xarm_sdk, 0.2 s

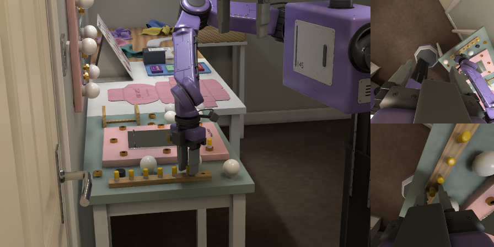R 461 -77 36, 0 0 -100, 43 -90 0, 31. L 420 180 453, 0 0 -100, 46 -89 0, 94. Base. Camera 968 1364 662, -31 -90 -31, -94 33 -2
right.set_servo_cartesian([461.2, -76.8, 36.2, -180.0, 0.0, 25.3])
right.set_gripper_position(284)
left.set_servo_cartesian([419.9, 180.2, 453.3, 179.8, 0.0, 27.6])
left.set_gripper_position(850)
base.move(0.0, 0.0, 0.0)

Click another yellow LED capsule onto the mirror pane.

right.set_servo_cartesian([461.3, -76.8, 36.1, -180.1, 0.0, 25.3])
right.set_gripper_position(4)
left.set_servo_cartesian([420.0, 180.0, 453.2, 179.8, 0.0, 27.6])
base.move(0.2, 0.0, 0.0)
